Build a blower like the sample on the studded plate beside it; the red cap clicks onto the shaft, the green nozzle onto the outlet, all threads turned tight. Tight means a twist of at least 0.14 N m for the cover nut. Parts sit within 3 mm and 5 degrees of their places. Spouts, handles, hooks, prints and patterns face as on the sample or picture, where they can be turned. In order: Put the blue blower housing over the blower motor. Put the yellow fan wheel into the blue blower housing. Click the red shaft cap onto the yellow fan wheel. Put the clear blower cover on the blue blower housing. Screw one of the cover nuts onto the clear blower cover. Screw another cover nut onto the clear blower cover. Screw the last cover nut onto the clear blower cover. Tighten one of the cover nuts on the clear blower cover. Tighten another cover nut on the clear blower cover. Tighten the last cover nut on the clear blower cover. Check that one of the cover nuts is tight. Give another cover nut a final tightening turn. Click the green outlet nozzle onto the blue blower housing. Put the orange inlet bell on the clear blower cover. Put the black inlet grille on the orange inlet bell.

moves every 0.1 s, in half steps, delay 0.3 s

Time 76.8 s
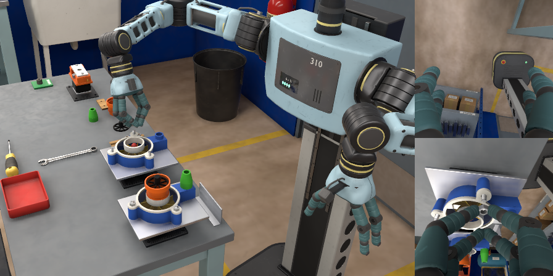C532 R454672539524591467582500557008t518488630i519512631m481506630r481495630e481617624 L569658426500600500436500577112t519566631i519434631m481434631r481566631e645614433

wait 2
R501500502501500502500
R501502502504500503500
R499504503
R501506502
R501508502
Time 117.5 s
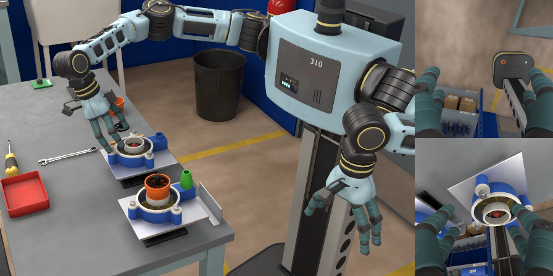C532 R444670520541591502498498600089t518446634i519551635m481551634r481449634e469611579 L570658426500600500436500577112t519566631i519434631m481434631r481566631e645614433

hold
Rt500512500i500489500m500488500r500512500
Rm500488500r500512500
Rt500510499i500489499m500489499r500511499
Rt500509499i500490499m500490499r500510499
Rt500511498i500490499m500489497r500511498
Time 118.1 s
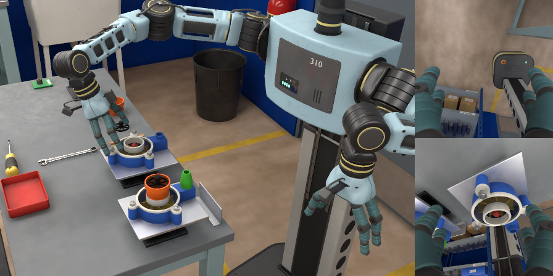C532 R444670520541591502498498600103t519441632i519560632m481560632r481440632e469611579 L570658426500600500436500577112t519566631i519434631m481434631r481566631e645614433

Rt500512492i500488494m500488491r500512492
Rt500515485i500487488m500484485r500515486
Rt500515484i500483483m500484484r500516484
Rt499512487i500486485m500487487r500513486
Rt500509492i500490489m500491491r500509490
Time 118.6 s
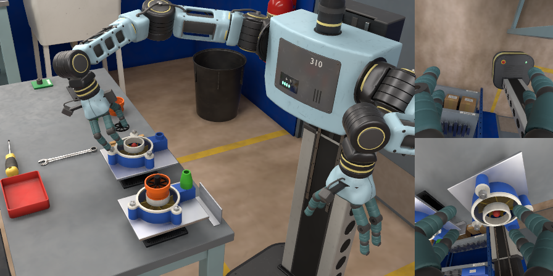C532 R444670520541591502498498600068t519459626i519543628m481542626r481458627e469611579 L570658426500600500436500577112t519566631i519434631m481434631r481566631e645614433

Rt500508496i500492493m500492495r500508494
Rt500509498i500492496m500491497r500509497
Rt500506499i500491498m500491499r500510499
Rt500506499i500494499m500494499r500506499
Rt500504500i500495500m500495500r500505500
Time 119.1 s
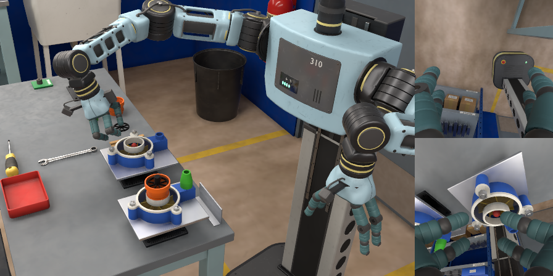C532 R444670520541591502498498600031t519477610i519525610m481524610r481476610e469611579 L570658426500600500436500577112t519566631i519434631m481434631r481566631e645614433

Rt500501499i500499499m500499499r500501499
Rt500502499i500496498m500496498r500504498
Ri500498499m500498499r500502499
Rt500503499i500496498m500496498r500504498
Rt500504498i500494497m500494497r500506497
R503500505498496501500t500499501i500500501m500501501r500499501
R503502507499484503500i500501502
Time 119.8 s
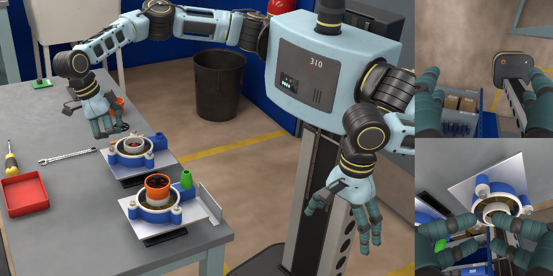C532 R444670520541591502498498600014t519485608i519516608m481514608r481486608e469611579 L570658426500600500436500577112t519566631i519434631m481434631r481566631e645614433

R505504511498466505500
R506506513498448510500
R508508516496426511500e502490490
R508508518495404513500e502488495
R508508521493388512500e502484499
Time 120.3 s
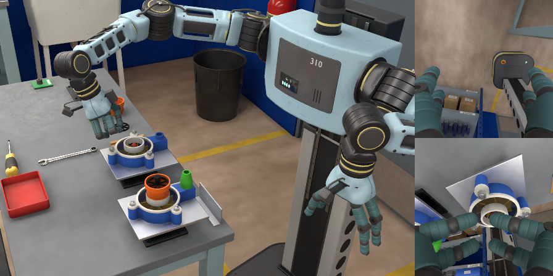C532 R444670520539592505489499599012t519486609i519514608m481514608r481486608e469611579 L570658426500600500436500577112t519566631i519434631m481434631r481566631e645614433

R508508521492380511500
R508508521490376507500
R508508521489372505500
R508508521488372503500e501496544
R508508521487372501500e502496552
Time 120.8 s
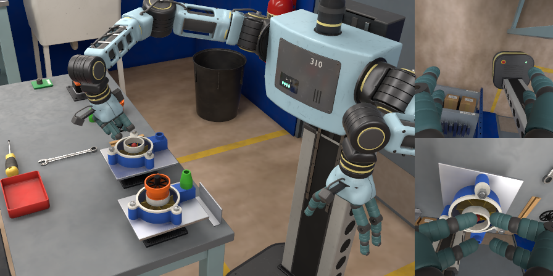C532 R445672524521595522429499570013t519485609i519514609m481514609r481485609e469608579 L570658426500600500436500577112t519566631i519434631m481434631r481566631e645614433

R508508521488372499500e503498554
R507508519489372496500e506502559
R508508521490372493500e507508563
R506508522489372492500e509512562
R506508522490372489500e511514561
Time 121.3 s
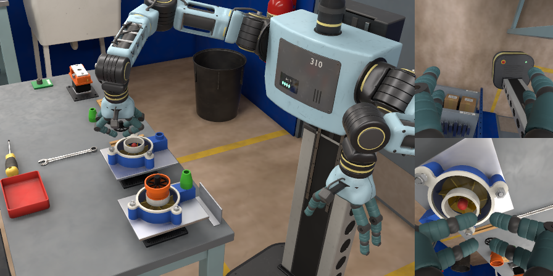C532 R446674528496598522401499484013t519485609i519514609m481514609r481485609e469607589 L570658426500600500436500577112t519566631i519434631m481434631r481566631e645614433

R506508522494372487500e511514552
R504508522496372486500
R504510522498372486500
R505510524500376485500
R505512524502386486500
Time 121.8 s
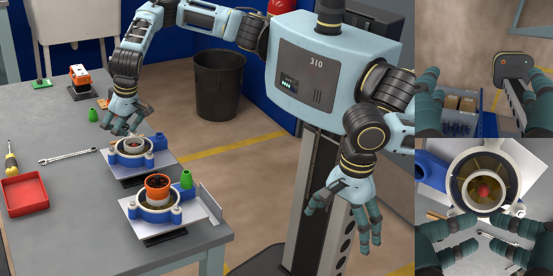C532 R447676532488599506454500411013t519485609i519514609m481514609r481485609e471609602 L570658426500600500436500577112t519566631i519434631m481434631r481566631e645614433

R506516526503410488500
R506524532505440491500
R506526528502468495500
R506524522
R503516512e502500504
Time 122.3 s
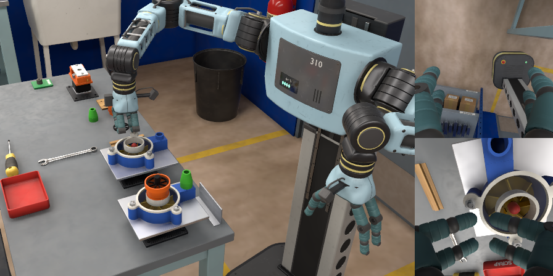C532 R448679537497600499537500407013t519485609i519514609m481514609r481485609e473613609 L570658426500600500436500577112t519566631i519434631m481434631r481566631e645614433

Re499496498
hold
hold
hold
hold
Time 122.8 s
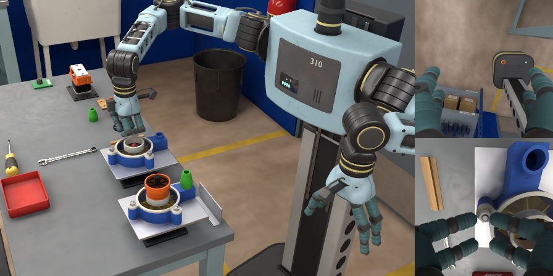C532 R448683541500600500550500413013t519485609i519514609m481514609r481485609e474614612 L569658426500600500436500577112t519566631i519434631m481434631r481566631e645614433

R502498499t500505500i500496500m500495500r500505500
hold
R500498500500504500500t500505500i500501500
R499500503500512500500t500499500m500495500r500505500
R498500505500538500500t500499500m500495500r500505500
R498500510500568500500
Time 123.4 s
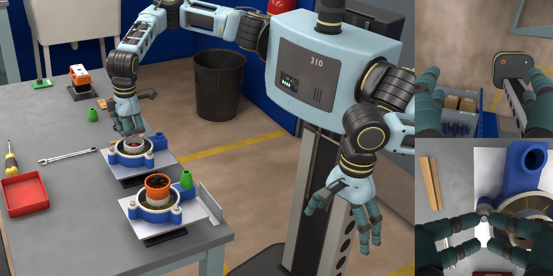C532 R448683540500600500550500413007t519489609i519512609m481511609r481489609e474614611 L570658426500600500436500577112t519566631i519434631m481434631r481566631e645614433

R499500516500600500500t500501500i500499500m500500499r500500499
R501500522500622500500t500503498i500495497m500498497r500502497e508502516
R505500524500634500500i500495498e508502518
R508500523500638500500m500497498r500503498e508502518
R512500521500640500500e509500515
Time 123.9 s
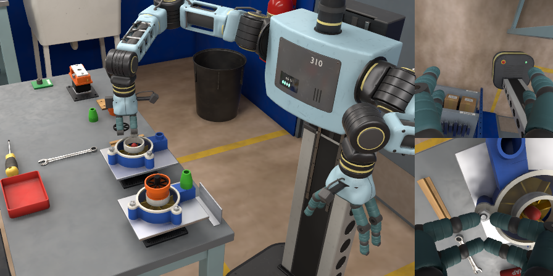C532 R448683542500600500509500400009t519489609i519514609m481507609r481493609e474615612 L569658426500600500436500577112t519566631i519434631m481434631r481566631e645614433

R515500517500640500500t500502499i500497498m500497498r500503498
R518500514500642500500t500503499i500496498m500496498r500504498
R520500510502642499500m500496497r500504497
R521500508502642499500t500504498i500495497m500495497r500505497
R523502502500640500500t500505497i500494496
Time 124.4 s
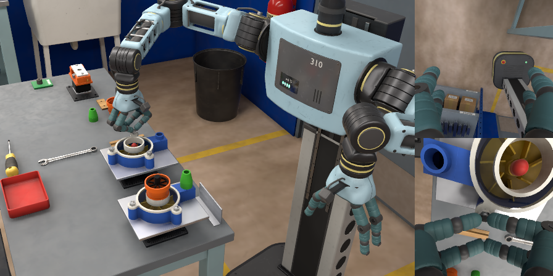C532 R450683546500600500421500439005t519490608i519511607m481506607r481494607e476615617 L570658426500600500436500577112t519566631i519434631m481434631r481566631e645614433

R522502499500640500500m500494496r500506496e502500504
R522502494500640500500e499494498
R517502490500642500500e495490489
R516502488500640500500
R511502486500628500500
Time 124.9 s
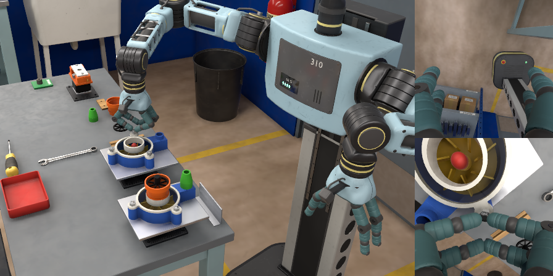C532 R454683547500600500407500537005t519490608i519511608m481506607r481494607e478616619 L570658426500600500436500577112t519566631i519434631m481434631r481566631e645614433

R507502488499608498500
R506500493499572498500
R504500498500538500500
hold
hold
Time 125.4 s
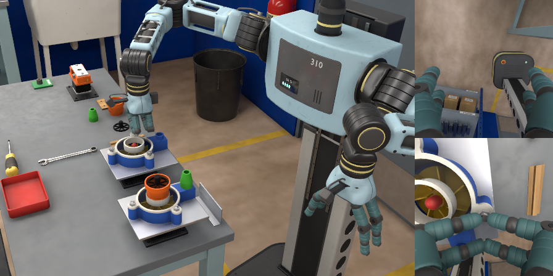C532 R457683543500600500472500596005t519490608i519511608m481506607r481494607e477615617 L570658426500600500436500577112t519566631i519434631m481434631r481566631e645614433

hold
hold
R501500506500490500500t500502499i500497498m500497498r500503498
R501500506500478500500t500501500i500500499m500499500r500499500
R499500512500452500500t500498500i500502500m500502500r500498500
R496500515499426498500t500496500i500504500m500504500r500496500
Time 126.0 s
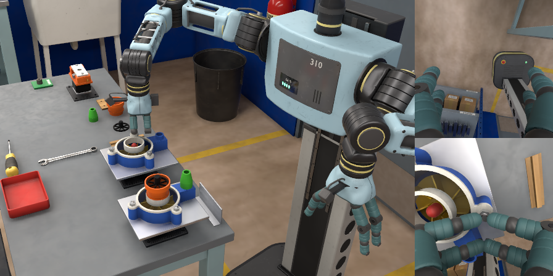C532 R457683543500600500483500599005t519490608i519511608m481506607r481494607e476615616 L569658426500600500436500577112t519566631i519434631m481434631r481566631e645614433

R492500517499398498500t500496500i500503500
R488500517500380500500i500501500m500505500r500496500e504500509
R484500514500368500500i500500501m500505501r500496501e503498507
R484500512500364500500t500500501e502498504
R482500508500362500500t500500501r500498501e499498498
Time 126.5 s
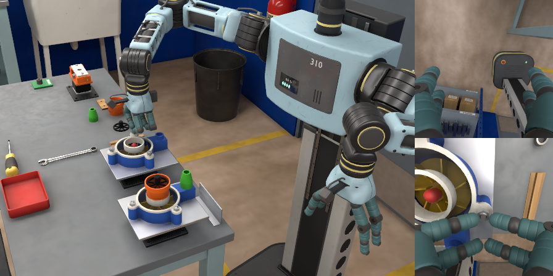C532 R456683545500600500447500585011t519487608i519514608m481509608r481491608e477616618 L570658426500600500436500577112t519566631i519434631m481434631r481566631e645614433

R480498505500362500500r500498501e497494493
R479498499500360500500
R480498494500360500500
R482500491500360500500
R485500487498362501500
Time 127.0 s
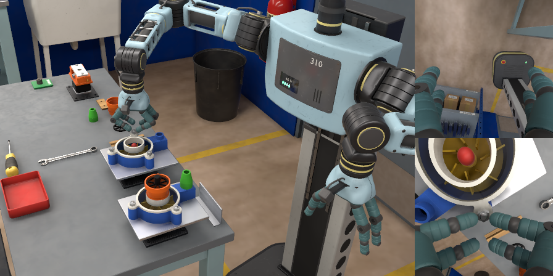C532 R453683547500600500400500503012t519486609i519514609m481513609r481487609e477616618 L570658426500600500436500577112t519566631i519434631m481434631r481566631e645614433

R489500485498362501500
R492498484500360500500e490492478
R496498482500360500500e490492478
R500498480500362500500e490492478
R502498481500376500500e492496484
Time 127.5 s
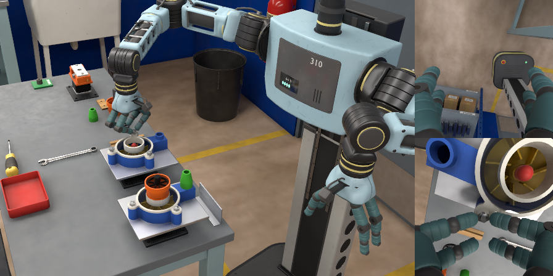C532 R449683545500600500445500417012t519486609i519514609m481514609r481486609e476616615 L569658426500600500436500577112t519566631i519434631m481434631r481566631e645614433

R504500485500394500500e493498486
R504500489500428500500e496500491
Re497500495
hold
hold
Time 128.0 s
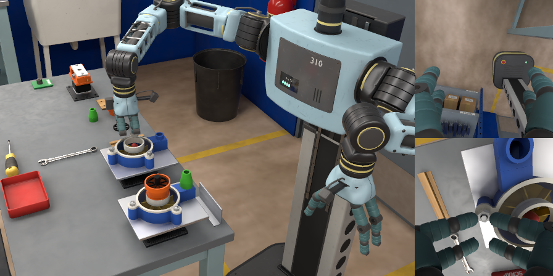C532 R448683541500600501535500406012t519486609i519514609m481514609r481486609e474614611 L569658426500600500436500577112t519566631i519434631m481434631r481566631e645614433

hold
hold
Rt500505500i500496501m500495501r500505500
R501500502498502501500
R501500502498504501500t500505500i500495500m500495500r500505500
R502500504500512500500t500499500i500500499m500495500r500505500
